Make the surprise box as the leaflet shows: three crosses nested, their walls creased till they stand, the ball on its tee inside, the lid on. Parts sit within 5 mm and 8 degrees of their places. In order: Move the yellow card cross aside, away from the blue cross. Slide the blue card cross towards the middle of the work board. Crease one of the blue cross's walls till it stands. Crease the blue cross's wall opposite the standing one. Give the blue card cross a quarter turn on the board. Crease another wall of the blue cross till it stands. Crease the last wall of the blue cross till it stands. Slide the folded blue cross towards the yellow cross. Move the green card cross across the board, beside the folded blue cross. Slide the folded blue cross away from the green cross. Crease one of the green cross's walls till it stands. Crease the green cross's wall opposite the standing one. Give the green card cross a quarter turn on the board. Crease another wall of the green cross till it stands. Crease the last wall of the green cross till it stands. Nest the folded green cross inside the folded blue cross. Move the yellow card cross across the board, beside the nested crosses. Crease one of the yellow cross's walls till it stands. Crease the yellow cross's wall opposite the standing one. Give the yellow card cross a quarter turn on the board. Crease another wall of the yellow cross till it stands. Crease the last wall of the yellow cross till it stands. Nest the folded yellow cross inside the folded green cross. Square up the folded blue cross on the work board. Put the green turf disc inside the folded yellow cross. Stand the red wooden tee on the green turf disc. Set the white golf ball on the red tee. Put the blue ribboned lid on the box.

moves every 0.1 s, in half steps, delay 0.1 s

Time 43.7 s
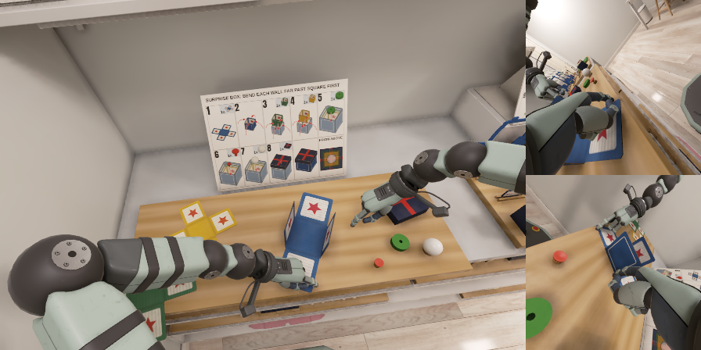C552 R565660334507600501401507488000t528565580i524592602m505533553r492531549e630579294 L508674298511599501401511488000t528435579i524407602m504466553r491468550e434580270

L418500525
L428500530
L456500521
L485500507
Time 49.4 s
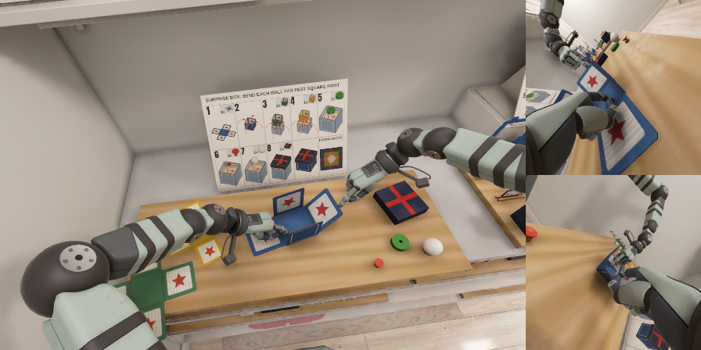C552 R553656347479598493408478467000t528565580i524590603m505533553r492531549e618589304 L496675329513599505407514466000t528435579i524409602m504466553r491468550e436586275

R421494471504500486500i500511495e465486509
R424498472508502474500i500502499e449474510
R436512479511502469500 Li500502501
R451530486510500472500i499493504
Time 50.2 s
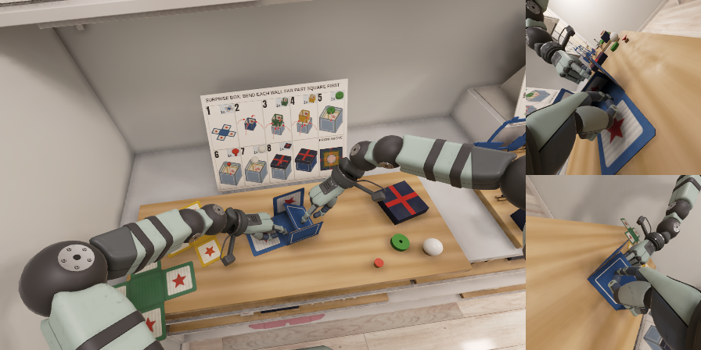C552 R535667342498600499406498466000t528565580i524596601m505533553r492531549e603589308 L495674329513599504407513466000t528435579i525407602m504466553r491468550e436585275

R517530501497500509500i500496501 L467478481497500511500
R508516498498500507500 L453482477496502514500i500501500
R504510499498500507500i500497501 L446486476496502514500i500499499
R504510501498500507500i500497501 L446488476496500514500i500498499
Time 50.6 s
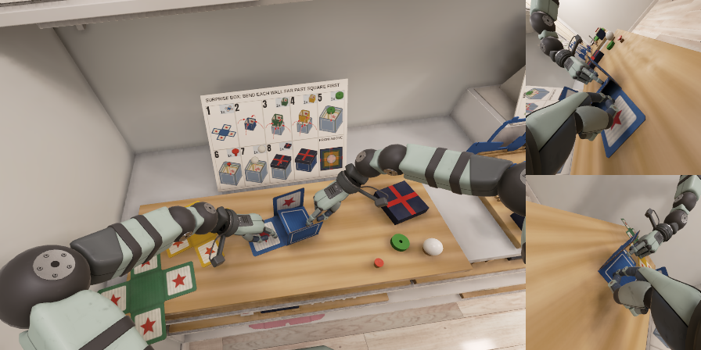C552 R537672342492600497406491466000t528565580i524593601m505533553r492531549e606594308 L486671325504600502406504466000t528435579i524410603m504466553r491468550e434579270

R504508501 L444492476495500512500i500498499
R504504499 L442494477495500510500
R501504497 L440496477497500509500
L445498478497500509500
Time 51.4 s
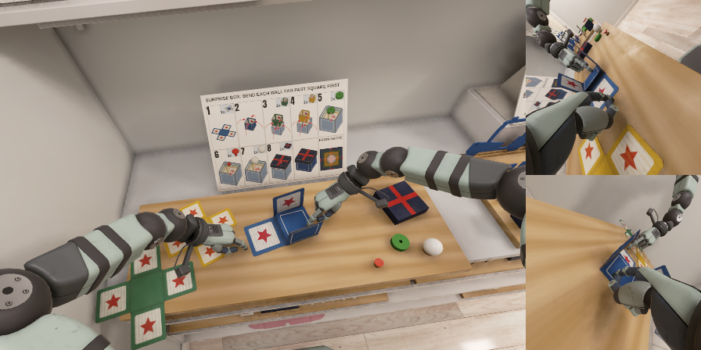C552 R537673343490599496406489466000t528565580i524593601m505533553r492531549e607595308 L469671318494600498406493466000t528435579i524408602m504466553r491468550e430576263

hold
hold
hold
R501506496 L510506497502498493500
R499510496 L514510498505498488500
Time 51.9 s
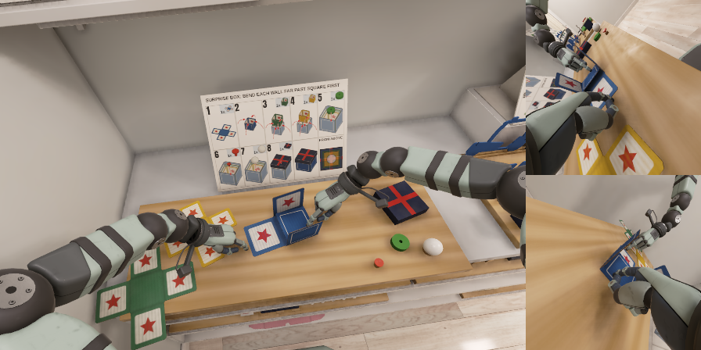C552 R537673343490599496406489466000t528565580i524593602m505533553r492531549e607595308 L469672318494600498406494466000t528435579i524408602m504466553r491468550e429577263

L510510497503498491500
L506506498i501499500
L504500499500500500500
L504494499
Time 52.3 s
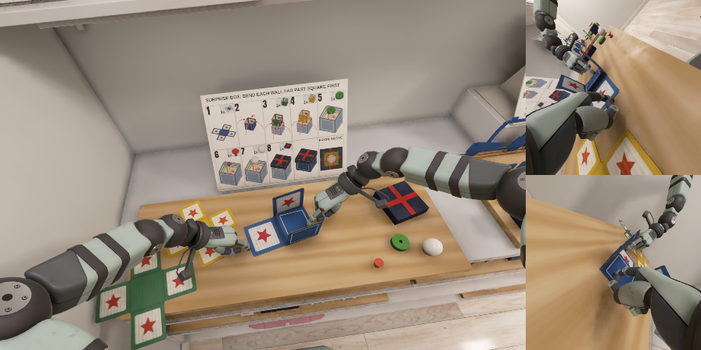C552 R537673343489599496407488466000t528565580i524592602m505533553r492531549e607596308 L471673318501600500406501465000t528435579i524410603m504466553r491468550e427579262

L502488499500500500500i501497499
L502482499501500497500
Ri499497502 L504478499503500497500
L506474498503500495500i501496498
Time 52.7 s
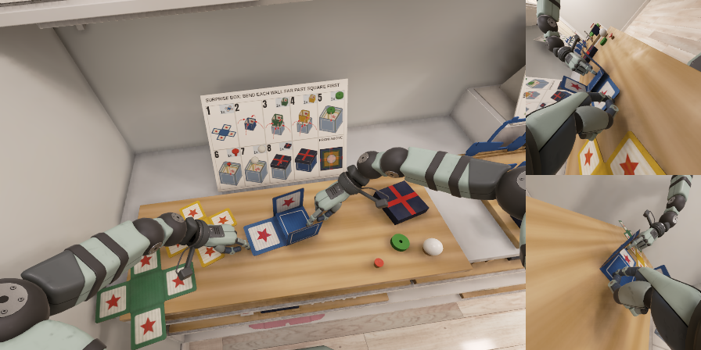C552 R537673343489599496407488466000t528565580i525593602m505533553r492531549e607596308 L471671318502600501406502465000t528435579i524410603m504466553r491468550e427579261

L507474502505500488500i501495498
Ri499498501 L509476503507500483500
Ri499497501 L514476504506500481500i501493497
L516474505505500484500i501493497
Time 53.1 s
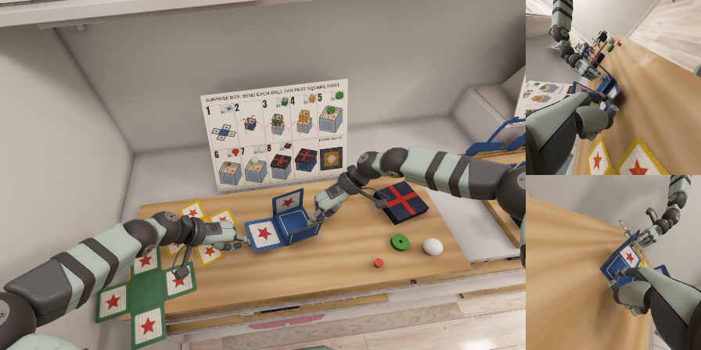C552 R537673343489599496407488466000t528565580i524593602m505533553r492531549e607596308 L473666319510599504407510465000t528435579i524411603m504466553r491468550e425579257

L504480501i500493497
L488490495499500503500
Ri499498501 L478508490497500509500i499500500
Ri499497501 L475522489497500509500i499503502
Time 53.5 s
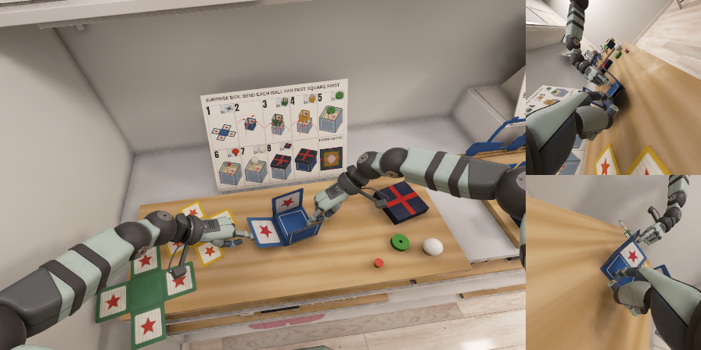C552 R537673343489599496407488466000t528565580i524594602m505533553r492531549e607596309 L473662319516599506408517465000t528435579i525404600m504466553r491468550e423580254

L485518492i500504502
Ri499496501
hold
Ri499495501 Li500501500
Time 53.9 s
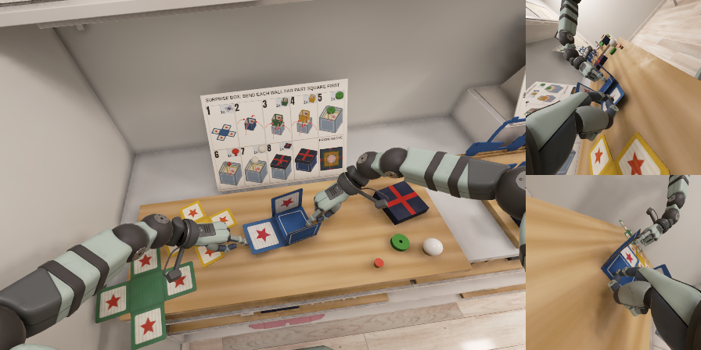C552 R537673343489599496407488466000t528565580i524595601m505533553r492531549e607596309 L470665318512599504407513465000t528435579i524408602m504466553r491468550e423579254

Ri499493502
Ri499492502
Ri500493502 L502498499
hold
Ri499490503
Ri499490503
hold
Ri499489504
R504500499 L499512496501500502500
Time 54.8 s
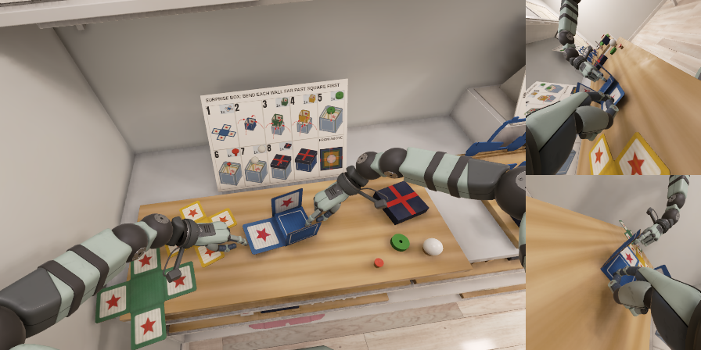C552 R536673342489599496407488466000t528565580i524593601m505533553r492531549e606596309 L470665318512599504407513465000t528435579i524408602m504466553r491468550e423579254

R502490499501498497500i500491503 L492538494499500504500
R507482502501496497500i500492503 L489546493
R515476506 L496528495
R526464502502502493500i500503500 L501508497
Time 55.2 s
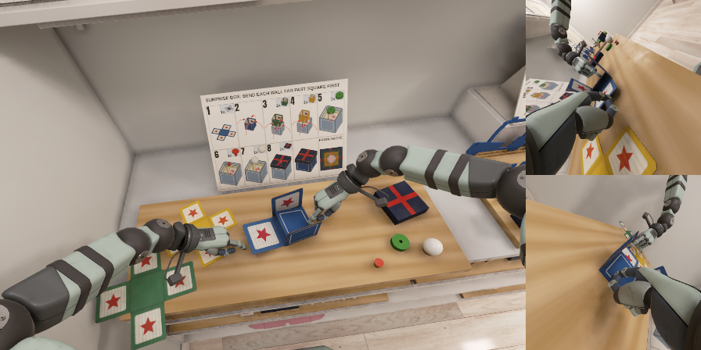C552 R537671343490599496407489465000t528565580i524584604m505533553r492531549e607593308 L468672317510599504407511465000t528435579i524408602m504466553r491468550e423582257

R539446496503506482500i500507498 L503500497
R540438481498510482500i500508498
R532446456489518487500i500505498e539464479
R523458440485524492500
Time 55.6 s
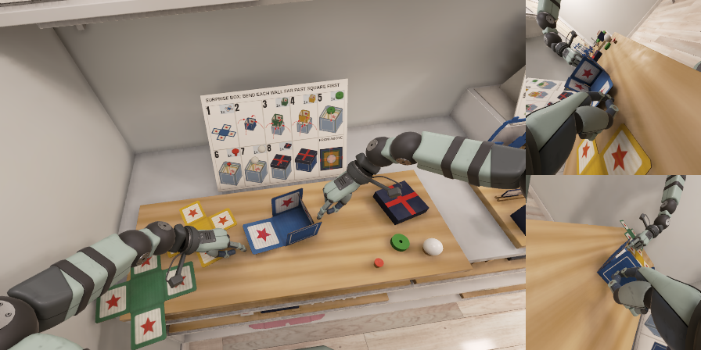C552 R545660341500600496404499470000t528565580i524591603m505533553r492531549e613583304 L468673317510599504407511465000t528435579i524408602m504466553r491468550e423582257

R515464436484526495500
R492472442482524497500
R456484447485520499500
R431494455487518498500i500501500
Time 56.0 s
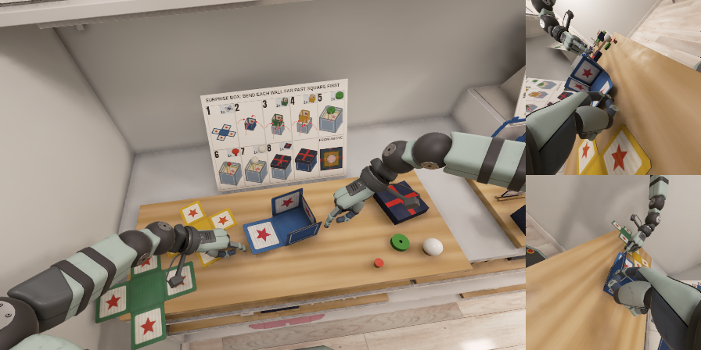C552 R545653328502599483401500489000t528565580i524592602m505533553r492531549e620581301 L468673317510599504407511465000t528435579i524408602m504466553r491468550e423582257

R419498459487516500500
R437506468492512501500
R472516484
R496520495
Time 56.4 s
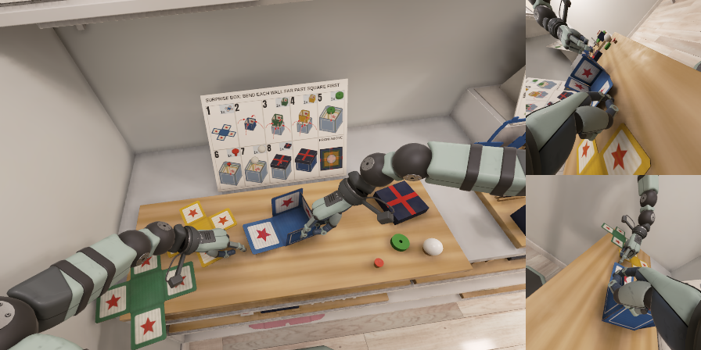C552 R530654320501597476400501499000t528565580i524593602m505533553r492531549e614583304 L468673317510599504407511465000t528435579i524408602m504466553r491468550e423582257

R504520499
R503512501
R502510506
R501508508m500501501
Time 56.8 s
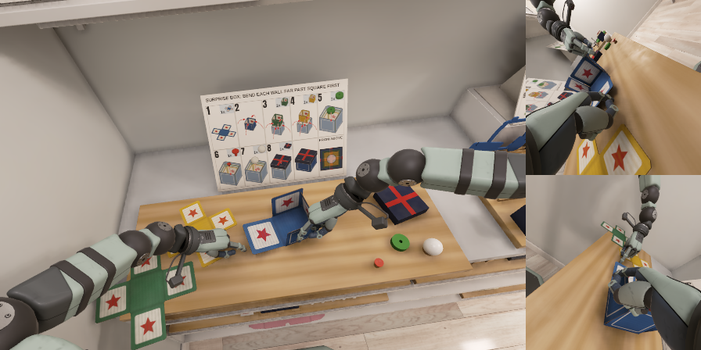C552 R530656320500597477400500499000t528565580i524593602m505533553r492531549e613584304 L468673317510599504407511465000t528435579i524408602m504466553r491468550e423582257

hold
Rr500501501
hold
Rm499501501
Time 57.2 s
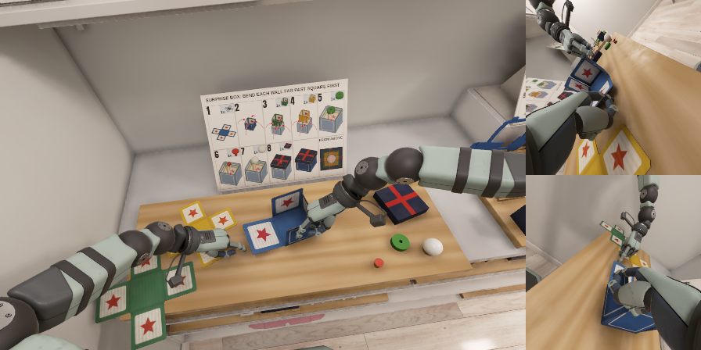C552 R530656322500597477400499499000t528565580i524593602m505534553r492532549e613584305 L468673317510599504407511465000t528435579i524408602m504466553r491468550e423582257

L509500501
L520502504503498495500
Rm500501501 L525488505
Rr500499501 L520462504500500500500
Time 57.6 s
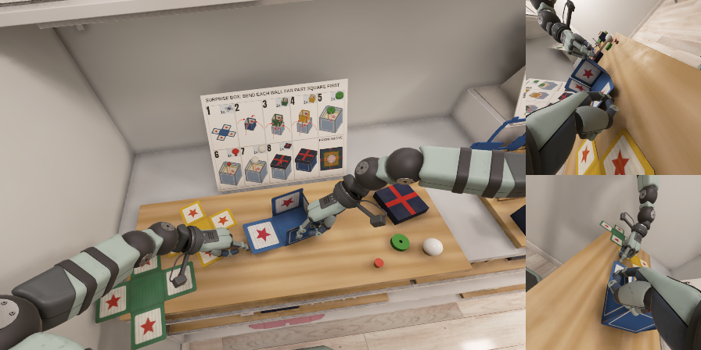C552 R530656322500597477400499499000t528565580i524593602m504534553r492532549e613584305 L471672318512599505408513464000t528435579i524408602m504466553r491468550e424583258

L521446506501500497500
L526450508505500488500e493500485
Rm501500502 L533458510504500486500
L540462514
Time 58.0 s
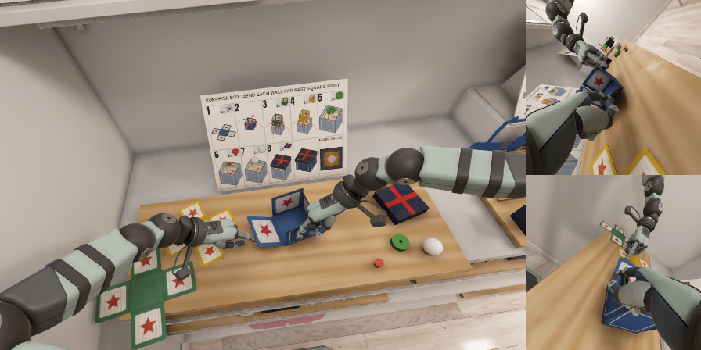C552 R530656321500597477400499499000t528565580i524593602m504534553r492532549e613584305 L476663319517598507408518464000t528435579i524408602m504466553r491468550e423581255

L550466519501500497500
R505508496497500499500 L559472519
L561478518497500505500
R503508497 L561482520495500516500
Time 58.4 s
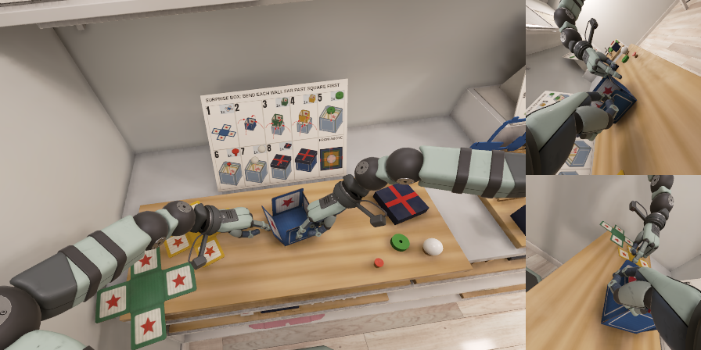C552 R530656322500597477400499499000t528565580i524593602m504534554r492532549e613584304 L487656324519598507409520464000t528435579i524408602m504466553r491468550e426578259

L557496521493500523500
Rm501501501 L549516522492500526500
L535538518492500520500
Rm501501500 L522554510
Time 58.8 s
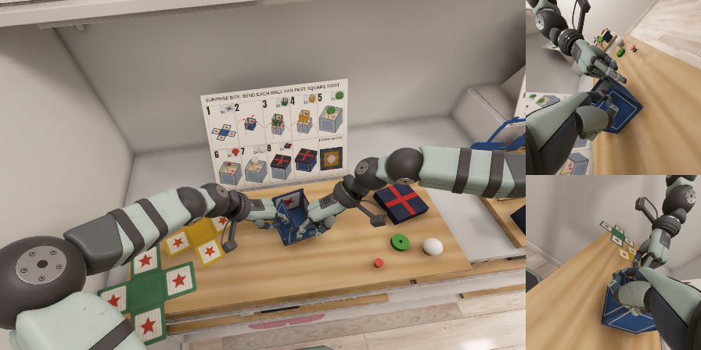C552 R530656322500597477400499498000t528565580i524593602m505534554r492532550e612584305 L498659329501600500407501464000t528435579i524408602m504466553r491468550e442572273

L504558501500500500500
L485552494504500492500
L480540492506500487500
L485530492506500487500
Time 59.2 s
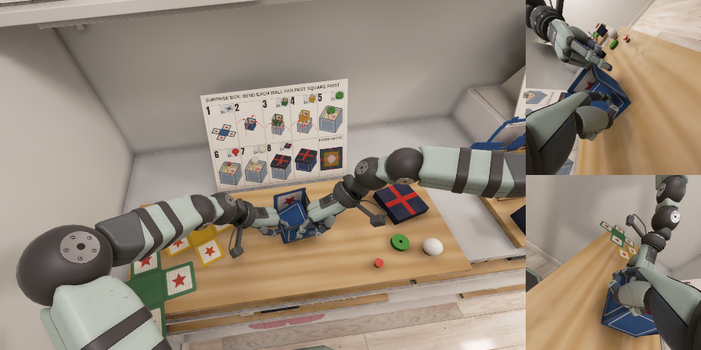C552 R530656322500597477400499499000t528565580i524593602m505534554r492531549e613584305 L497670329505600502407505464000t528435579i524408602m504466553r491468550e440579276

Rm499499500 L492520494503500491500
L497512497
L500506500
Rr501500500 L502502499i499501501
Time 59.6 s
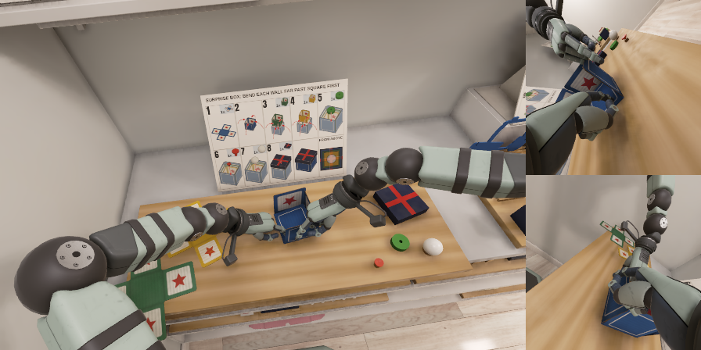C552 R530656321500597476400499499000t528565580i524593602m504533554r492531549e613585305 L496673328509599504407510464000t528435579i525407601m504466553r491468550e438583275

hold
hold
hold
hold
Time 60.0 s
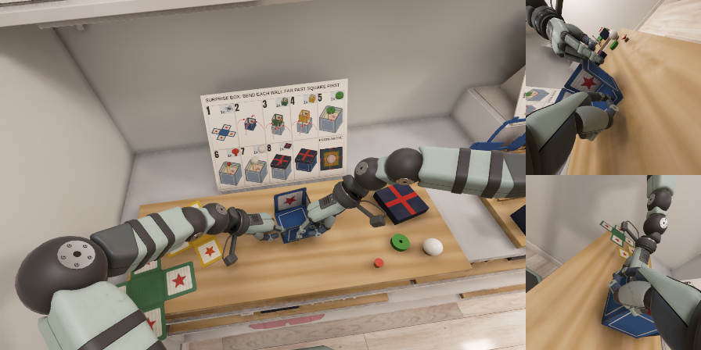C552 R530656321500597476400500499000t528565580i524593602m504533554r493531549e612585305 L496673328509599504407510464000t528435579i524407602m504466553r491468550e438583275

R527486504502506499500m501501500r499500501 Li500501501
R552470511504510499500e546488481
R575474518508500499500e553490476 Li500503501e496508499
R586492527513488500500 Li500504501
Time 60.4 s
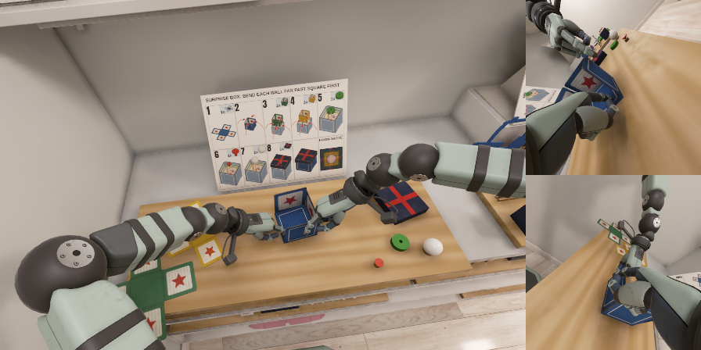C552 R539653324500598480400500501000t528565580i524593602m505534554r492531550e621583301 L496673328510599504407510464000t528435579i524407602m504466553r491468550e437583275

R565512544515478501500 Li500504501
R530530560517472501500m499500500 L499502498500500500500i500502500
R499544568520470502500 Li501501500
R483552564520472504500 L497502499
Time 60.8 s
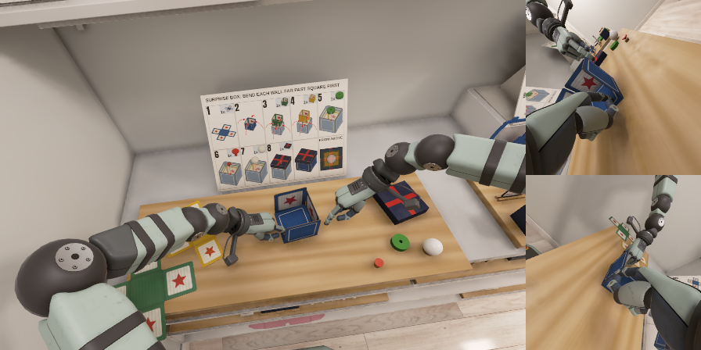C552 R547658337500600493402499482000t528565580i524593602m504534554r492531550e618583302 L496673328510599504407511464000t528435579i524407602m504466553r491468550e436584275

R483570544513482508500
R486582521504490513500
R496558506501496510500
L502498499501502502500i499503501
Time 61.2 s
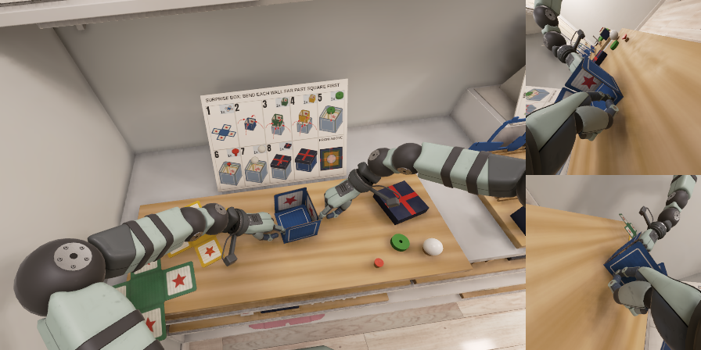C552 R544673344494600497404493473000t528565580i524593602m504534554r492531550e611593307 L496674328510599504407511464000t528435579i525407602m504466553r491468550e436584275

L499490509501510502500
R499498496 L494482519500518500500i499503501
L483482512500514500500
L474488498
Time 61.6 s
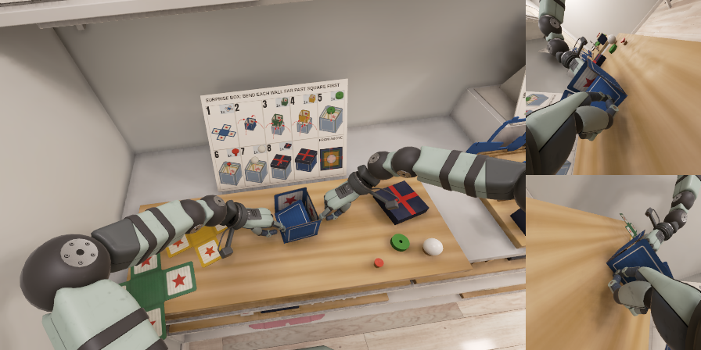C552 R544673344493600498404493473000t528565580i524593602m504534554r492531550e612593307 L494671331510599503404510473000t528435579i524410602m504466553r491468550e438583276

L474496492499502504500i500499500
L480504490498500507500i500498499
L492510496
L500514500
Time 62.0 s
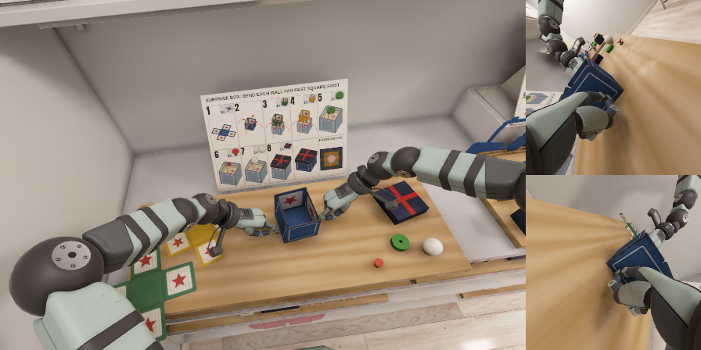C552 R544673343494600498404493473000t528565580i524593602m504534554r492531550e612593307 L489672330507600502404507473000t528435579i524408602m504466553r491468550e437582275

R494498502501500496500 L508508504499500504500
R484494503502500493500 L508500510499502509500
R471494509503506495500 L487496525500506506500
R463498516502512499500 L466498536501510502500i500501501
